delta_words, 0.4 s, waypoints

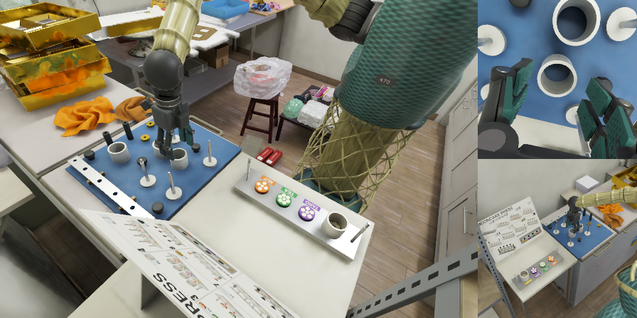R -153 476 504, 0 100 1, 58 -1 82, 66. Camera 567, 5 72 69, 100 -7 0

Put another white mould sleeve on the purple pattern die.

R left 1 down 44 open 4
